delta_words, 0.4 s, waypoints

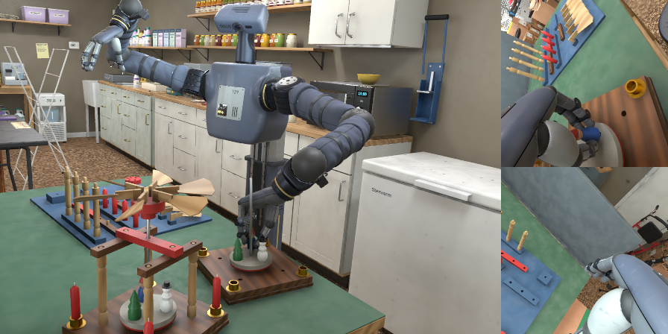R -461 54 1428, 0 100 0, -66 0 -75, 96, tips 15 -12 123, 21 106 124, 4 106 125, -13 107 122, -28 104 102. L 26 397 908, -19 96 -22, 76 0 -65, 14, tips 15 -32 124, 24 -61 125, 6 -61 125, -10 -43 56, -22 -42 51. Base. Camera 466, 1 24 97, 100 -5 0

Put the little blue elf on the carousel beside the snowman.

R right 0 L down 7 tipaway 0 close 14t501492498i499505499m501504498r500500500l500500500 B500500500
